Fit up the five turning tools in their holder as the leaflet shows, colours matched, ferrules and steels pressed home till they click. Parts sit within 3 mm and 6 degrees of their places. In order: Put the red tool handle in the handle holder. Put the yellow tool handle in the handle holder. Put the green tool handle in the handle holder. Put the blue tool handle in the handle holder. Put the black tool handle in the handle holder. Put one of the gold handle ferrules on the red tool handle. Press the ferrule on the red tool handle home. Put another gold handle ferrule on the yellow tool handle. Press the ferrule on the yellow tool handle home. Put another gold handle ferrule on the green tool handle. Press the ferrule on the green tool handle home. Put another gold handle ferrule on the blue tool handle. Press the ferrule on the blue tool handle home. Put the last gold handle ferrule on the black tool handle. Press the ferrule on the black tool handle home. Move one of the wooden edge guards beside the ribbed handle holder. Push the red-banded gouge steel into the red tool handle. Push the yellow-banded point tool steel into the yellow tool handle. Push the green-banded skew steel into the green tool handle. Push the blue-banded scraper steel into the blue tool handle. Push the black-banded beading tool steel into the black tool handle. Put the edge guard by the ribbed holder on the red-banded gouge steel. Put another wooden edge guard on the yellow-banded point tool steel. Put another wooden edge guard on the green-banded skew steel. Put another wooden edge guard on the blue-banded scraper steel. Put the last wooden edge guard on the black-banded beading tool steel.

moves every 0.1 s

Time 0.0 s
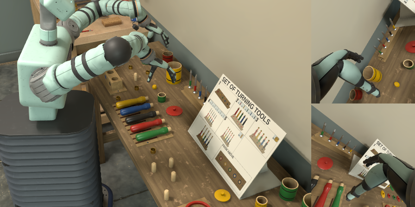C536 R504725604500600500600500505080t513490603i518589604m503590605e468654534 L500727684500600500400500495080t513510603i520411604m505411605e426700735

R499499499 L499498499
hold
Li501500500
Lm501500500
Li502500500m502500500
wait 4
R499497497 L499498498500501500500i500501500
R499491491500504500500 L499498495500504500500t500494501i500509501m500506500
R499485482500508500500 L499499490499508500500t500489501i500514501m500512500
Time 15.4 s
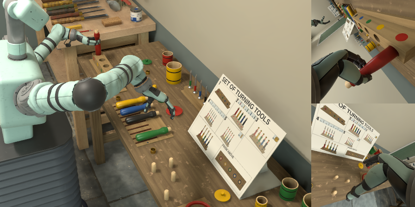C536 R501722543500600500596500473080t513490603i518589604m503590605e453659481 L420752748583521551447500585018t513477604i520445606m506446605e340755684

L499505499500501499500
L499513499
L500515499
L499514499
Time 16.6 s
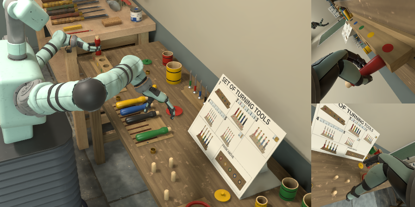C536 R502722543500600500596500473080t513490603i518589604m503590605e452659481 L421761748584521551448501586024t512480604i520442605m506443605e342758681

Lt500509500i500490500m500490501
Li500492500
hold
hold
hold
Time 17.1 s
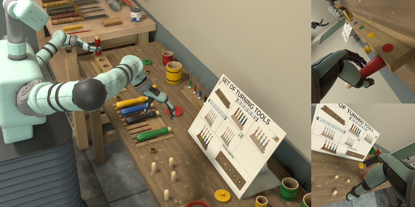C536 R502722543500600500596500473080t513490603i518589604m503590605e452659481 L421761748584521551448501586041t512488604i520433605m506434605e342758681

L498498498
L490496494
L482493488500500501500
L482492484499501504500
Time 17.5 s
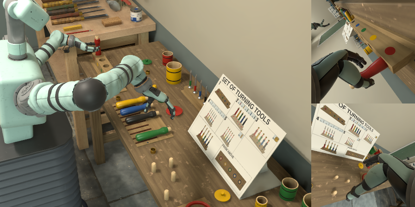C536 R502722543500600500596500473080t513490603i518589604m503590605e453659481 L416760745583521551448500585041t512488604i520433605m506434605e337758679

L487492481496501507500
L500492474494502511500
L514492467492502514500
L523493462491502516500e494490509
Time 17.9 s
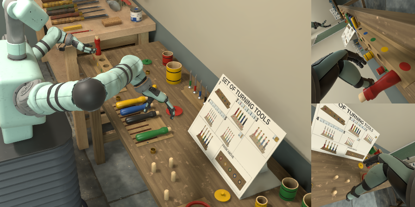C536 R501721543500600500596500473080t513490603i518589604m503590605e453659481 L416757734579539547449499586042t512488604i520433605m506434605e329756679

L527493458491502516500
L530493457491502516500
L531494456491502516500
L533494456491502516500
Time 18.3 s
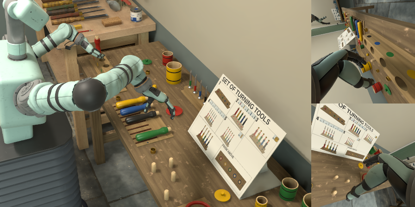C536 R502722543500600500596500473080t513490603i518589604m503590605e453659481 L429756715567563539451498587042t512488604i520433605m506434605e330749686

L533495457492503516500e529481525
L533495457492503515500
L534496457491502515500
L534497458491501515500
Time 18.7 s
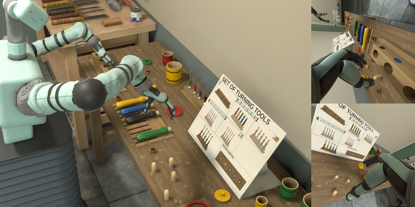C536 R502722543500600500596500473080t513490603i518589604m503590605e453659481 L443756696550582528454497589042t512488604i520433605m506434605e345741697

L534497458492501515500e553487510
L534498458492502515500e557490503
L535499457491502515500e559491498
L535500457491502515500e560491492
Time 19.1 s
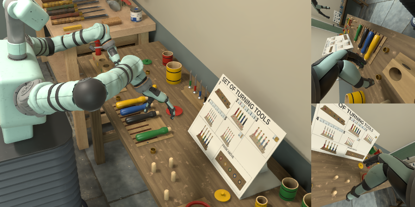C536 R502722543500600500596500473080t513490603i518589604m503590605e452659481 L458757677530594517456498590042t512488604i520433605m506434605e368736699

L535502458491502516500e560492486
L534504459491502516500
L532506461492501516500
L528510465492501515500
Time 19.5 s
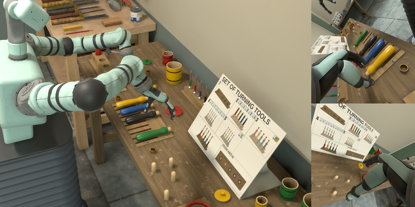C536 R502722543500600500596500473080t513490603i518589604m503590605e452659481 L472760659505600504459498591042t512488604i520433605m506434605e393732691

L523513470492501514500
L514514480493501511500
L506513489495501508500
L502507496
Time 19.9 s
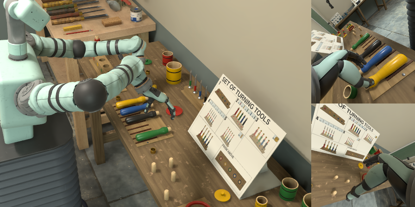C536 R502722543500600500596500473080t513490603i518589604m503590605e452659481 L478767649486599494461501592042t512488604i520433605m506434605e405731681

hold
L499498500500500500500
hold
hold
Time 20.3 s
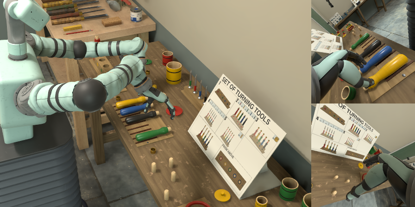C536 R502722543500600500596500473080t513490603i518589604m503590605e452659481 L478767649485599493461500592042t512488604i520433605m506434605e406730680

L496508500
L493518499
L493524499
L494525499501499500500
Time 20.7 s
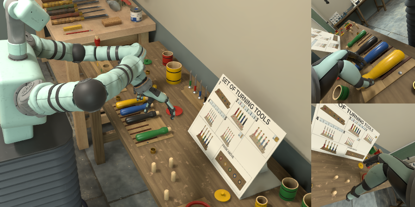C536 R502722543500600500596500473080t513490603i518589604m503590605e452659481 L477774649485599493461501592042t512488604i520433605m506434605e404734680

L494522499
L496515499
L498507499
L499501500
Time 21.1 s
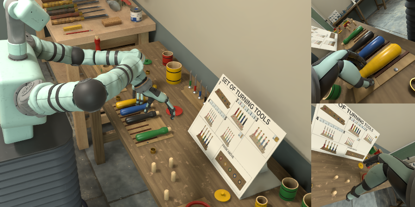C536 R502722543500600500596500473080t513490603i518589604m503590605e452659481 L475782648485599494460500592042t512488604i520433605m506434605e403738678

hold
Lt500497500i500503500m500503500
Lt500494500i500505500m500505500
Li500505500m500505500
Lt500495500i500505500m500505500
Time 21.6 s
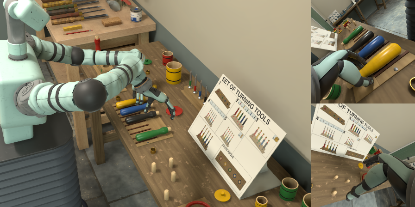C536 R502722543500600500596500473080t513490603i518589604m503590605e452659481 L475782649485599494460500592033t512484605i520437605m506438605e403738678

Lt500496500i500505500m500505500
Lt500496500i500505500m500505500
Lt500496500i500505500m500506500
Lt500496500i500505500m500506500
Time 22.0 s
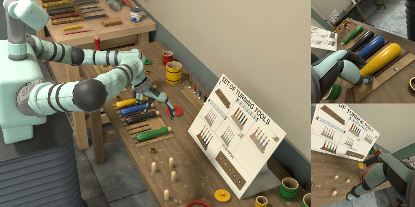C536 R502722543500600500596500473080t513490603i518589604m503590605e452659481 L475782649485599494460500592024t512480605i520443605m506444605e403738678

Lt500495500i500505500m500506500
Lt500499500i500501500m500501500
Lt501492498i499503499m500503498
Lt501486496i499505498m499505497
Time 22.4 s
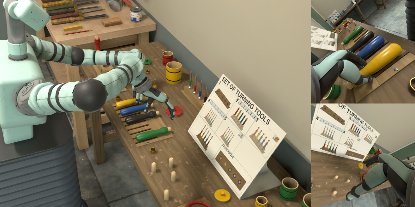C536 R502722543500600500596500473080t513490603i518589604m503590605e452659481 L475782649485599494460499592020t513478605i520445606m506446606e403738678

Lt502482494i499508497m499507496
Lt501484495
Lt502484495i499509498m500509497
hold
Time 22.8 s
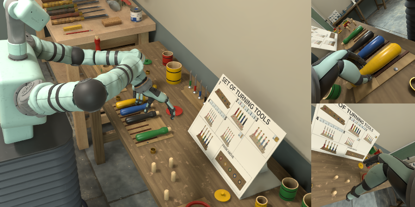C536 R502722543500600500596500473080t513490603i518589604m503590605e452659481 L475782649485599494460500592018t513477604i520445605m505447605e403738678

hold
L498488500
L498476500500500499500
L496466503502499496500
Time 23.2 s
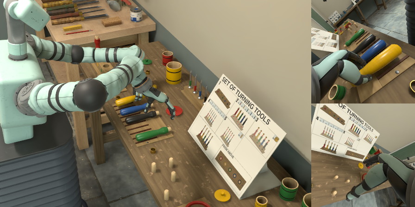C536 R502722543500600500596500473080t513490603i518589604m503590605e452659481 L475776649487599495460500592018t513477604i520445606m506447605e402736680

L493459507506498493500
L488459514508496490500
L484462521509496488500
L481467527510496487500
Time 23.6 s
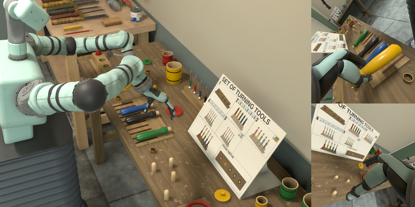C536 R502722543500600500596500473080t513490603i518589604m503590605e452659481 L471759656504600508454495589018t513477604i520445606m506447605e394731691

L479473530510495487500e469495520
L478478532511496488500
L478481533511496488500
L477483534510495487500
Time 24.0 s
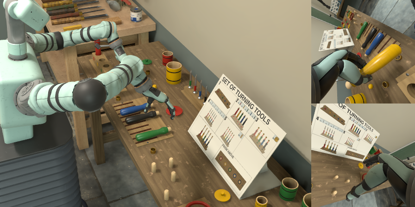C536 R502722543500600500596500473080t513490603i518589604m503590605e452659481 L462749671523594525447491584018t513477604i520445606m506447605e378728700

L477486534510495487500
L477488535511496487500e460502506
L477490536511496488500e460505503
L476491535511495488500t500484495m499508497e459505500
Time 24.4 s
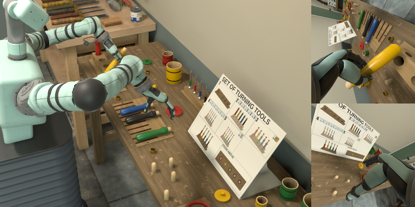C536 R501722543500600500596500473080t513490603i518589604m503590605e452659481 L452744688538583541439489579018t513477604i520445606m506447605e359729703

L476493535511495487500e459508496
L477494535511496487500e460512492
L477495535511496487500e464515488
L478497535511495487500e466519484
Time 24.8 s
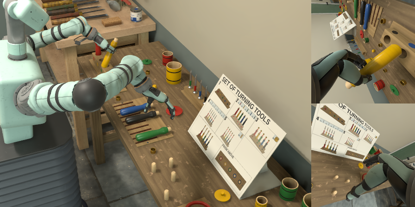C536 R501721543500600500596500473080t513490603i518589604m503590605e452659481 L443742704551566556432491573018t512477604i520445606m505447605e341734700

L478498534511495487500e470522480
L479499533511495487500
L479501533512494487500
L480503531512494486500
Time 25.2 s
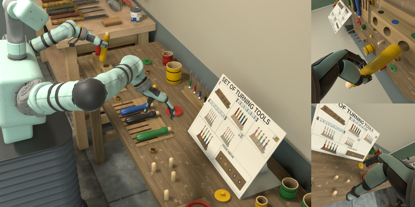C536 R501722543500600500596500473080t513490603i518589604m503590605e452659481 L434741720557544569425493566018t512477604i520445606m505447605e328743691

L482504529511495486500
L484506525510495487500e491523475
L486508520510495488500e495522476
L491507513508496490500e498516481
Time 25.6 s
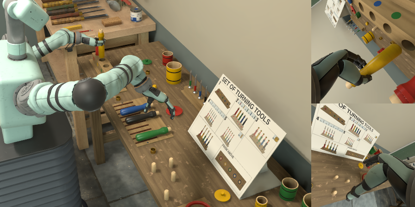C536 R501722543500600500596500473080t513490603i518589604m503590605e453659481 L428744731559522578420499560018t512477604i520446606m505447605e323752680

L496506506506497493500
L498503501
hold
hold
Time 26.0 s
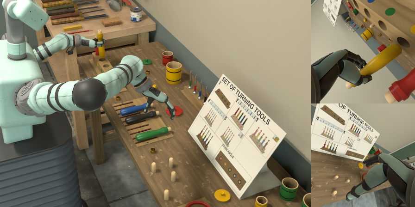C536 R502722543500600500596500473080t513490603i518589604m503590605e453659481 L427745732558516580419500559018t512477604i520446606m505447605e322754677

L499504498
L498509497
L498510498
L499509499
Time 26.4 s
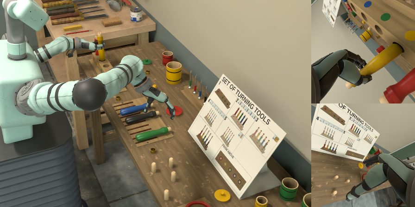C536 R501722543500600500596500473080t513490603i518589604m503590605e453659481 L427749731558516580419500559018t512477604i520446606m505447605e322755675

L499508499
L499507499
L499504499
hold
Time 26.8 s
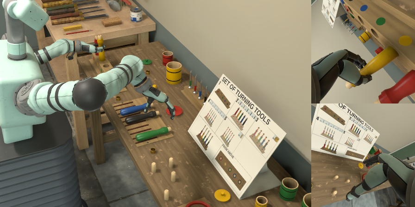C536 R502722543500600500596500473080t513490603i518589604m503590605e453659481 L427752731558516580419500559018t512477604i520445606m505447605e321756674

hold
hold
L500505500
L500512500e502505496
L499515499
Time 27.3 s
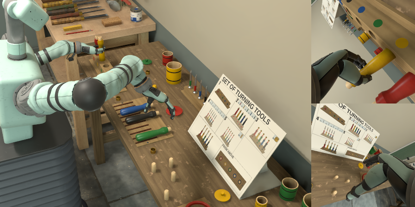C536 R502722543500600500596500473080t513490603i518589604m503590605e453659481 L427755731558516580419500559018t512477604i520445606m505447605e321756674

L499514499
L499510499
L499506499t501488497i499507498m500506498
L499502499t500496499i500502499m500502499
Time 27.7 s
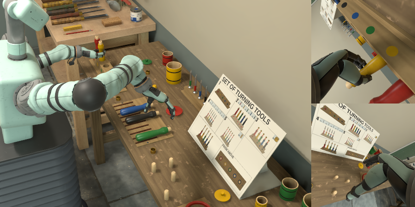C536 R502721543500600500596500473080t513490603i518589604m503590605e453659481 L427761731558516580419500559018t512477604i520445606m505447605e321757673

Lt500501500i500499500m500499500
Lt500501500i500498500
Lt500501500i500498500m500498500
L499498500501500499500t500502500i500498500m500498500
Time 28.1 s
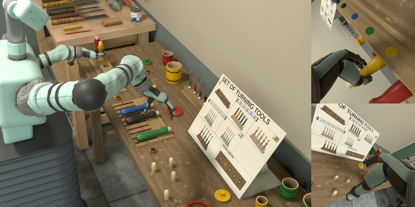C536 R502722543500600500596500473080t513490603i518589604m503590605e453659481 L427761731558516580419500559022t512479604i520443606m505445606e321757673

Lt500505500i500494500m500492500
L499499499500500500500t500510500i500490500m500489500
Lt500508500
Lt501505500
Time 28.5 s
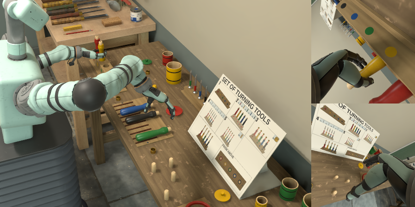C536 R502722543500600500596500473080t513490603i518589604m503590605e453659481 L427761731558516580419500559039t512487604i520435606m505435606e321757672

L500498500
hold
L498498498
L493496490
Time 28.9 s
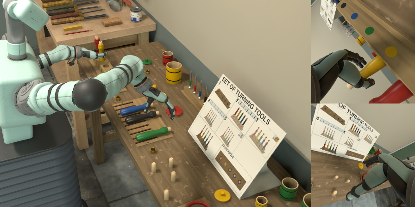C536 R502722543500600500596500473080t513490603i518589604m503590605e453659481 L427761731558516580419500559042t513488604i520433605m505433606e321757672

L488495483
L488494480498501502500
L493493480495502506500
L503493478492503510500
